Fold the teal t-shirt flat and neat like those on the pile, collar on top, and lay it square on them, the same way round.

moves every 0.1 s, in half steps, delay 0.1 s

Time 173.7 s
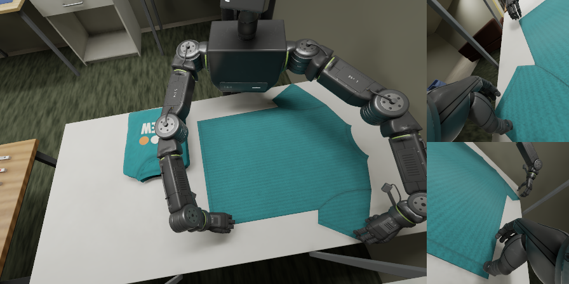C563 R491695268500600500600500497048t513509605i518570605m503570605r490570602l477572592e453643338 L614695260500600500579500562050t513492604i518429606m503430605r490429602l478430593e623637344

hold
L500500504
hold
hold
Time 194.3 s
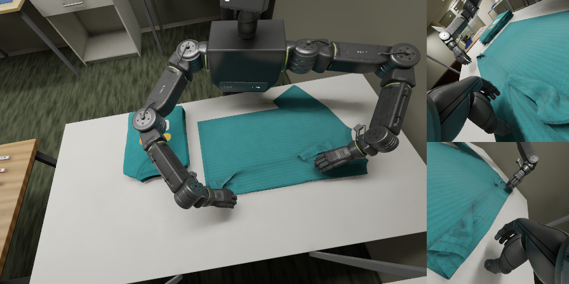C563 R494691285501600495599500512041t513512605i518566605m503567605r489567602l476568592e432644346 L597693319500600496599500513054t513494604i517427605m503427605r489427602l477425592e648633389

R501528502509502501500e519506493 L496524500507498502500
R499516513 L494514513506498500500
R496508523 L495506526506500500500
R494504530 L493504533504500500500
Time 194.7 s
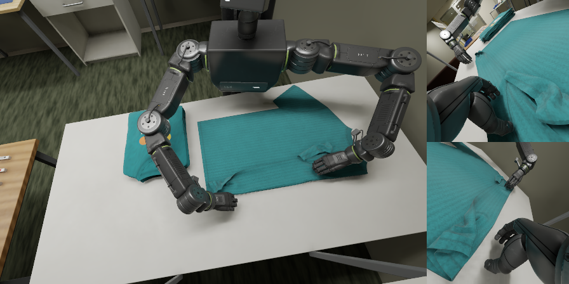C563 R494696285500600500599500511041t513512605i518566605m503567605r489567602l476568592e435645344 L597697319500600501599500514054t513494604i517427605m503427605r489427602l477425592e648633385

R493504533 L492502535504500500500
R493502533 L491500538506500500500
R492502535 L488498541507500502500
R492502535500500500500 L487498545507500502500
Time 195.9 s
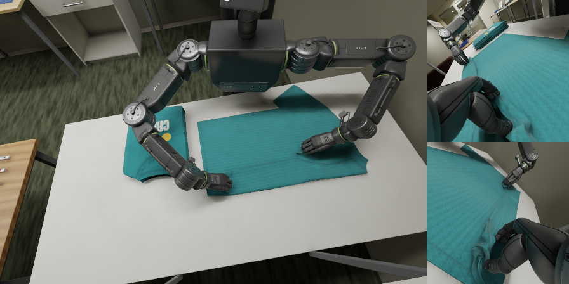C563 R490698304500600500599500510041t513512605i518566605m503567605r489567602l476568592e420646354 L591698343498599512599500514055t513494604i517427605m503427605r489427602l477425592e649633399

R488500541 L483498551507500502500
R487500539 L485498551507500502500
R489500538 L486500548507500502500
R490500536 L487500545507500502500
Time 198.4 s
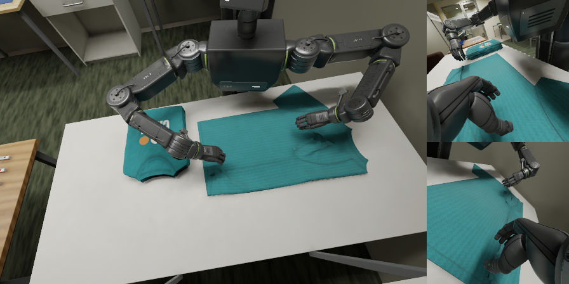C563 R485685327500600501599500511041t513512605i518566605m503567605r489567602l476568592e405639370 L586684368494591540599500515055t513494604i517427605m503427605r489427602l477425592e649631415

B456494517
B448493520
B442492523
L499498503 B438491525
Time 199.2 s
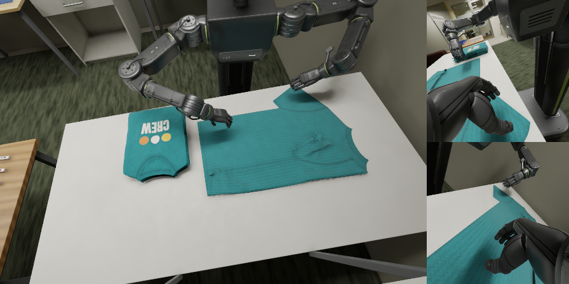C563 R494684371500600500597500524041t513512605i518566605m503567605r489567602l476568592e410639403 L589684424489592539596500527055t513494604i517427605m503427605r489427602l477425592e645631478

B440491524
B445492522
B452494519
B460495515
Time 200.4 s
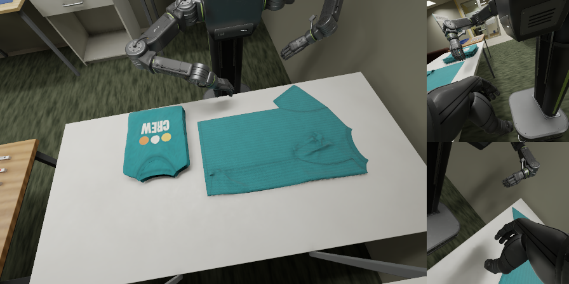C563 R497684409500600500594500535041t513512605i518566605m503567605r489567602l476568592e410639431 L586684473485591537593500538055t513494604i517427605m503427605r489427602l477425592e636631532

hold
hold
R483500483500504500500 L498496473494496496500t500499500i500501500m500501500r500501500
R468498467500506500500t500502500i500499500r500499500l500499500 L497494446490492491500t500494500i500502500r500503500l500503500
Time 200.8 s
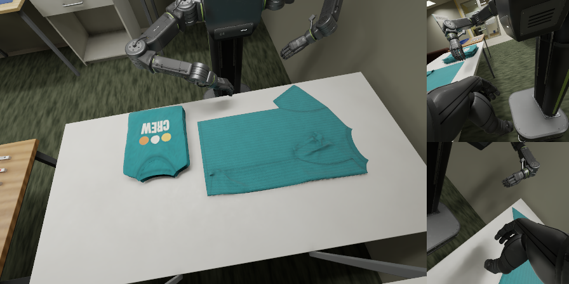C563 R497684409500600500594500535041t513512605i518566605m503567605r489567602l476568592e410639431 L585684473485592537593500538055t513494604i517427605m503427605r489427602l477425592e636631532

R457498454500508500500t500501500m500499500 L496494427487488488500t501481498i500509500m500505500
R455500453500508500500m500499500 L497494424485486489500t500497500i500504500r500504500l500503500
R458500456500508500500i500499500m500498500r500499500 L498494426483486489500t500493499i500505500l500502500
R459498460498510501500m500499500r500499500l500499500 L497494430482488487500t499505501i500501500
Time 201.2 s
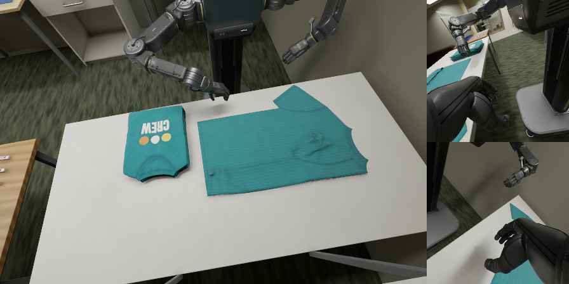C563 R491684402500600500595500531040t513513605i518566605m503566605r489566602l476567592e408639433 L585683462488594531590497544038t513482604i517433605m503431605r490430602l477428592e638631524

R462498461498510501500t500506500i500497500m500499500 L498496432482488487500m500502500r500502500l500503500
R462498461500510500500t500502500i500498500m500499500r500499500 L497498435484488487500t500502500i500502500m500502500r500503500l500502500
R465500464500508500500t500506499i500497500m500498500r500499500 L498498437484486487500t500497500m500501500r500503500l500503500
R468500465500508500500t500499500i501500500m500499500r500499500l501499500 L497498441485486489500t501490499i500505500m500501500r500503500l500502500
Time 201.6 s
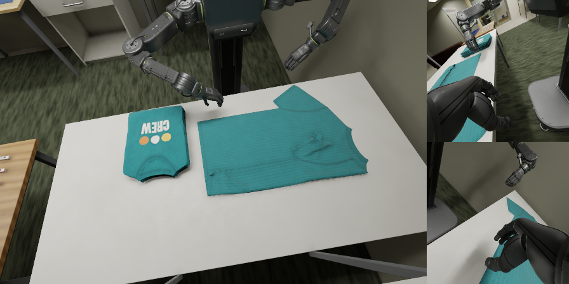C563 R484684395500600500597500525035t513516605i517563605m503565605r489565602l476567592e406639435 L585683449493598521586495550041t512487605i517434606m503433605r490432602l477431592e640632516

R469502469498508501500i500501500r500499500 L499500445484488491500t500499500i500501500
R472504470498508501500i500501500 L500506449485490495500t500494499i500505499m500503500l500501500
R472510472498506501500 L501512451486492497500t500504500i500499500r500501500
R473516474500506500500i500499500m500499500r500499500 L500518453488494496500r500501500l500501500
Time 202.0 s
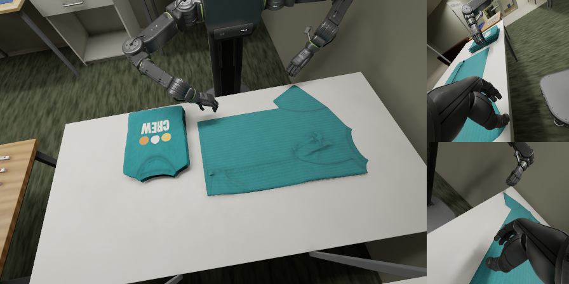C563 R479685389500600500598500520035t513516605i518564605m503564605r490564602l477566592e406639435 L585683438498599512582495557033t513482604i517437605m503434605r490435602l477433592e641632510

R476522475500506500500 L500524455488494496500i500498500
R476526477500506500500l500499500e503500497 L499530458489494498500m500501500r500501500l500502500
R479528478e505502496 L501532461487492499500i500501500
R482526481498504501500 L500532466489492498500
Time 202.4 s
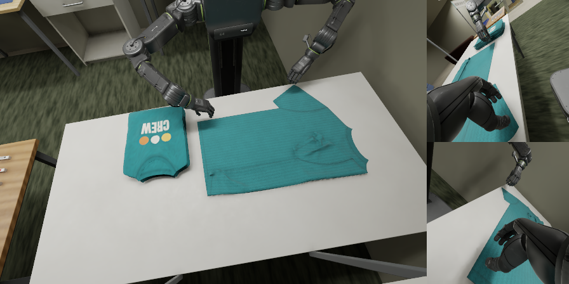C563 R474688384500600500599499517034t513516605i518563605m503563605r490563602l477566592e406640435 L585688430499600506580497561035t513484604i517437605m503436605r490436602l477434592e641633504

R487518488498504501500 L500522478
L498512490496498500500
R498502501
hold
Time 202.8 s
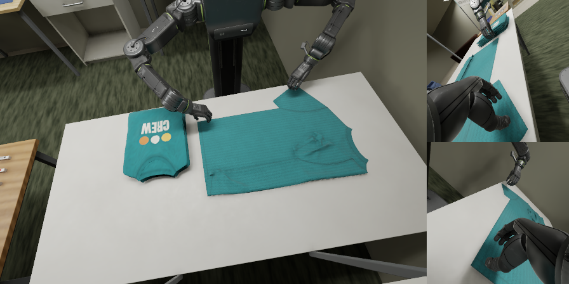C563 R472692381500600500599500514034t513516605i518563605m503563605r490563602l477565592e406641435 L585692425500600501577500563034t513484604i517438605m503437605r490437602l476436592e641634501

hold
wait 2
R501504502 L501504504
R501512502 L504510505
R501518502 L507518506
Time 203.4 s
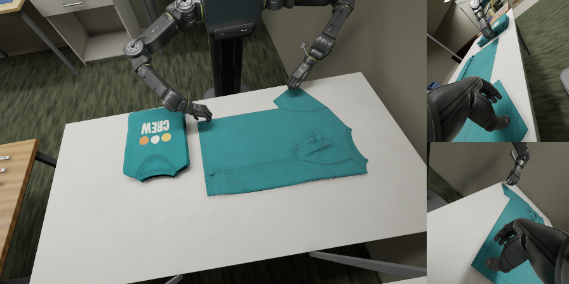C563 R472692381500600500599500514034t513516605i518563605m503563605r490563602l477565592e406641435 L585692425500600500577500563034t513484604i517438605m503437605r490437602l476436592e641634501

R501524502 L507524506499500498500
R501526504 L507526506
R501526504 L507526508
R501522504500500500500 L507524508
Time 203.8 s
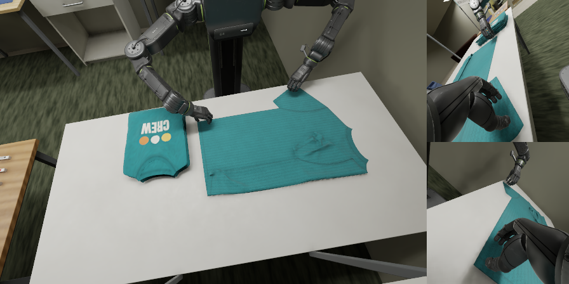C563 R472697381500600500599500514034t513516605i518563605m503563605r490563602l477565592e407643435 L586696425500600500577500563034t513484604i517438605m503437605r490437602l476436592e641635501

R501518504 L507518506
R501512504 L503512503
hold
hold
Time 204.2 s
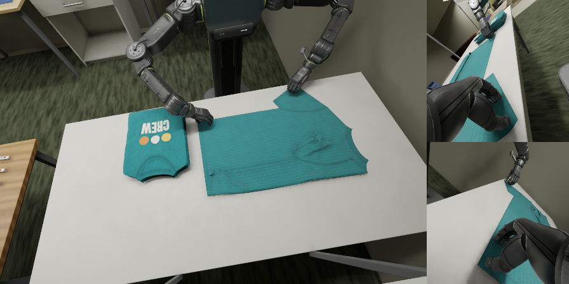C563 R473700382500600500599500514034t513516605i518563605m503563605r490563602l477565592e407644435 L588700426500600500577500563034t513484604i517438605m503437605r490437602l476436592e641635502

L499498503
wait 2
R498500501 L500500500
R498504501 L500502500
R498506501 L499504503
R501506502 L499506503
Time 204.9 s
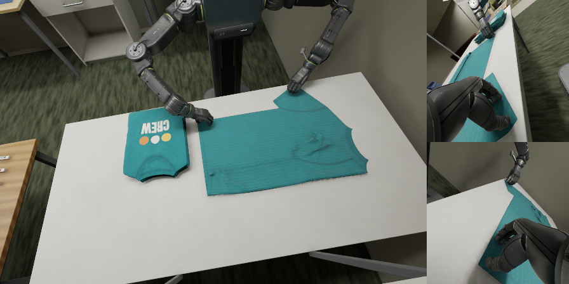C563 R472701381500600500599500514034t513516605i518563605m503563605r490563602l477565592e407644435 L588701426500600500577500563034t513484604i517438605m503437605r490437602l476436592e641635502

R501506502 L499506503
R501506502 L501506502
Rt500501500
hold
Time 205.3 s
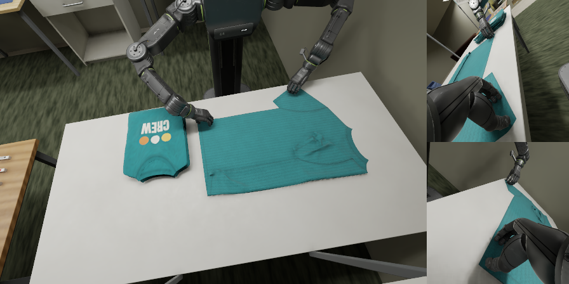C563 R473701381500600500599500514034t513515605i518562605m503562605r490563602l477565592e408645434 L588701426500600500577500563034t513484604i517438605m503437605r490437602l476436592e641636501

R499504503 L498506501
hold
L501504502i501499500m500500501
Rt500503500i500498500m500499501r500498500l500499500 L501504502t500498500i500501500m500502500r500502500l500502500
R503506501t501510498i500495499m500498500r500494500l500494500 L500504500t501489498i500505499r500506500l500506500
Rt502521495i500489498m500495499r500494500 L497504499t502476494i500513498m500506499
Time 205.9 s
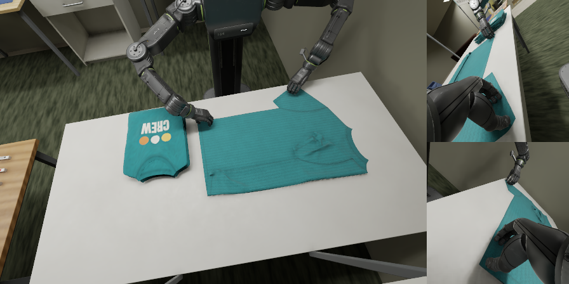C563 R473701382500600500599500514033t512516605i518562605m503562605r490562602l477564592e408645434 L588701426500600500577500563033t513484604i518438605m503438605r490437602l476437592e641636501

R504504500t504533488i499482495m500491497r500494500l500494500 L497504499t504464485i499520494m500510497r500505500
R504502500t504533484i499481494m500489497r500496500l500496500 L496504500500500500500t504467484i499520494m500511497r500504500l501504500
R504502500t503521489m500491498r500495500l500495500 L496502500t502482491m500509498r500506500l501505500
R504502500t502512495i500488497r500495500l500495500 L495502498t501488495i500512497r500506500l500506500
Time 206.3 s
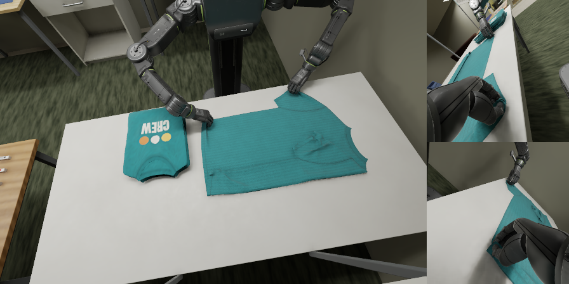C563 R473702381500600500599500514000t514541598i517552603m503552602r490555602l477557592e408645434 L587702425500600500577500563000t514460598i517449603m503448602r490444602l477443592e640636501

R506504500t501507498i500489497m500497500r500495500l500495500 L495504498t501491497i500512497r500506500l500505500
R506504500t501505499i500490497r500496500l500496500 L495504498t501494498i501510497m500502500r500505500l500504500
R506506500t500503500i500491498m500498501r500496500l500496500 L497504497t500496499i500509498m500501501r500504500l500504500
L497506497m500502501
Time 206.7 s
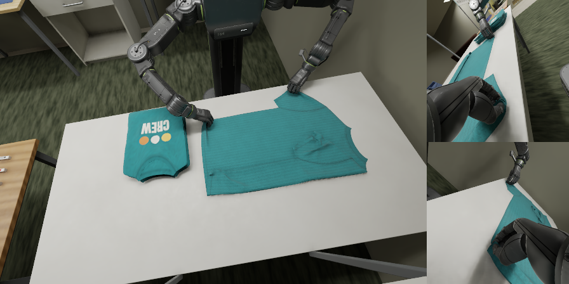C563 R474702381500600500599500514000t514541599i517551604m503550603r490550602l477552592e409645434 L586702425500600499577500563000t514461600i517449604m503451603r490451602l477449592e640636500

R504506499t501505498i500490497m500497500 L495504498t500494498r500502500
R506506498t501510496i499488496m500495499r500498500l500498500 L495506498t501490496i500511496m501503499r500502500l500502500
R506506500t502513494i499486495m501495498r500498500 L496504495t502483492i500515494m501505498
R506506500t502517490i499483493m501494497 L496504495t503479489i500517493m501506498
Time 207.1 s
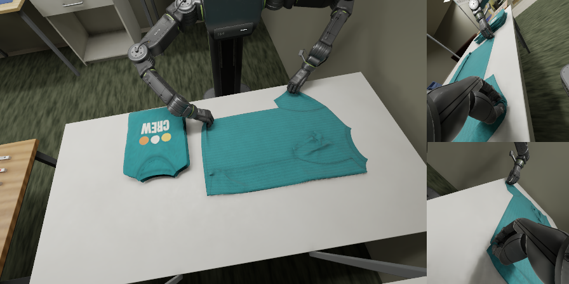C563 R475702381500600500599500514000t514540600i518550605m503548604r490547602l477549592e409645433 L586702424500600499577500563000t514462600i517450605m504452604r490454602l477452592e640636499

R506506500t504524485i499479490m501492496r500498500l500498499 Lt503475485i499520491m500507497r500501500
Ri499478490m500491496 L495504498t503474483i497521490m500508496r500502500l500502500
R504504500t503524484 L495504498m500509496
R506504500t503524483i498477489m500491496r500499500l500499500 Lt506475483i498522490r500502500l500502500
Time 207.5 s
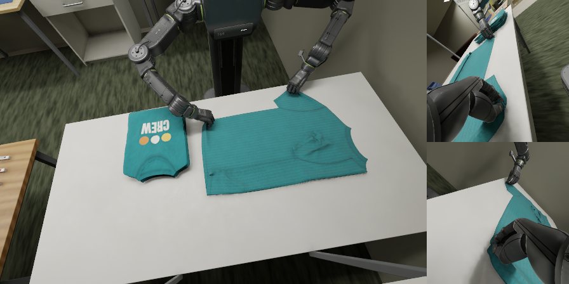C563 R476702381500600500599500514000t514541600i518551605m503547604r490545602l477546591e410645433 L585702423500600499577500563000t512459600i518451605m503453604r490455602l476453592e640636498

Rt504525483i499476489m501491496r500498500 L497504497m501509496
R502506499l500499500 Ll500501500
Rm501491496l500499500 Lt505474482i497522489m500510495r500501500l500501500
hold
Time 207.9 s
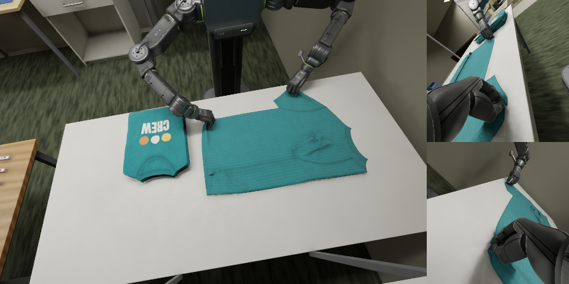C563 R477701381500600500599500514000t514541600i518551606m503547604r490543603l477546591e410646432 L585701423500600499577500563000t513459600i519452605m504453604r490457602l476455592e640637497

Rl500499500 Lr500501500
R500504500t504526483i499475489 Lt506474482i497522489m502510496l501501500
Lr500501500
Ri499475488
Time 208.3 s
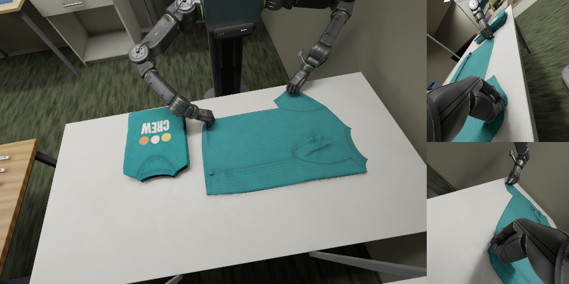C563 R477701381501600500599500514000t514541600i517551606m503546604r490543602l476545591e410646432 L585701423500600499577500563000t512459600i519453605m503453604r490457603l477456592e640637497

Rt504527482i499474488m501490495r500499500l500499500 Lt506474482i497522489m501511495
Ll500501500
hold
Rt504527481m501489495r500499500l501499500 Lt506473482r500501500
Ri499473487
hold
R499506503 Li497523488m500512494
hold
R498502501r500499500 L500498500r500501500l500501500
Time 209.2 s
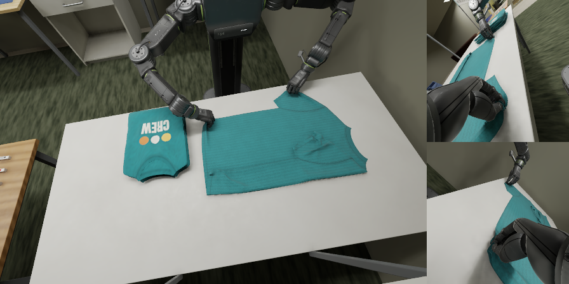C563 R477701380500600500599500514000t515541601i518551606m504547605r490541603l477543591e410646432 L585701423500600499577500563000t512458600i519453605m503453605r489459603l477457592e640637497

R500498500 L501484497t507473481
R501490497503500501500 L503464490500504500500i498523488
R500482496 L501446487500506500500
R499474492t504528481 L503434480502506499500
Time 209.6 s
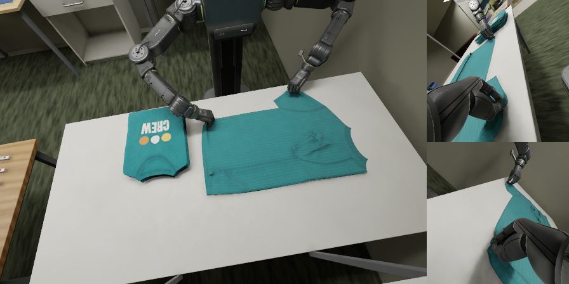C563 R477701380500600500599500514000t515541601i518551606m504547605r490541603l477543591e410645432 L585699422500600500578500563000t510458600i518454605m501453605r489460603l477458592e640636497

R500470489 L502428471502508499500
R501468485 L505422462502508499500
R501468480503500501500m500488494l500499500 L506418453500510500500
R502468476 L507418444501508502500
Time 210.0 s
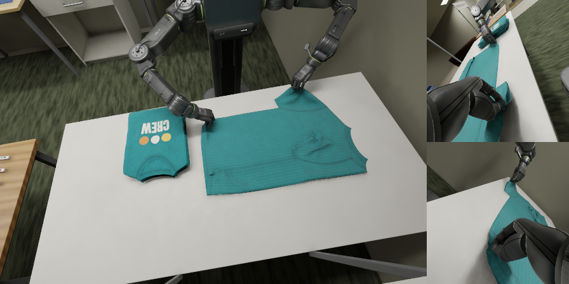C563 R477696378500600501599500514000t515542601i518551607m504547605r490541603l477543591e411644431 L586687417500600501581499559000t510458600i518454605m501453605r489460603l477458592e640634494

R503468473503500501500 L508418435501510502500
R504468471t504528480 L509422428503510501500
R505470468503500501500 L511428421502510499500
R504474464e535484474 L511436415500510500500e468478416
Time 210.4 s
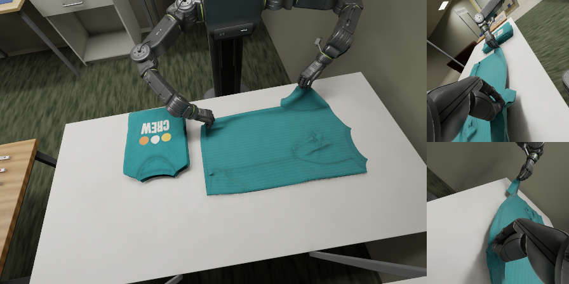C563 R478691373500600503599500514000t515542601i518551607m505547605r490541603l477542591e415642428 L587672406499600502584500554000t510457600i518454605m501453605r489460603l477458592e638632484

R504476464e535476474 L510446413500510500500
R504478464502500499500e539472473 L510454413500508500500
R502482465e540472475 L511464415500508500500
R503486467e543478478 L510474419499508498500e445476422
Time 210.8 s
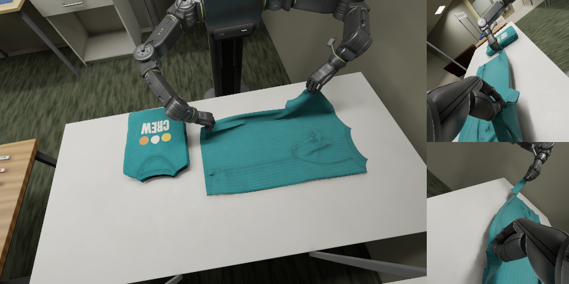C563 R478686367499600504599500514000t515542601i518551607m505547605r490541603l477542591e421638423 L589662390499600503587499549000t510457600i518454605m501453605r489459603l477458592e632628469

R503490469501500502500e543484478 L510482424499506498500e444470425
R503492473e542490480 L509488433499506498500e442468432
R502494478e538492482 L509494443e447472443
R501496485e529494487 L507496461497504499500e458480456
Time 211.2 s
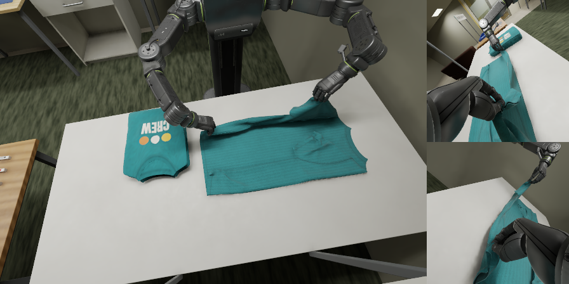C563 R479685360499600506599500515000t515542601i518551607m505547605r490541603l477542591e428635420 L591659376499600504589499545000t510457600i518454605m501453605r489459603l477458592e622624455

L503498480
hold
L501500502
hold
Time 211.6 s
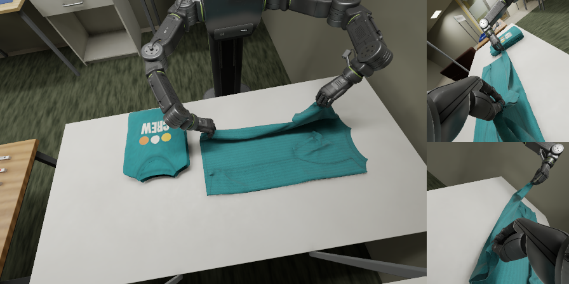C563 R479684358499600506599500515000t515542601i518551607m505547605r490541603l477542591e430634418 L592658371499600504590500543000t510457600i518454605m501453605r489459603l477458592e617621450

hold
hold
hold
hold
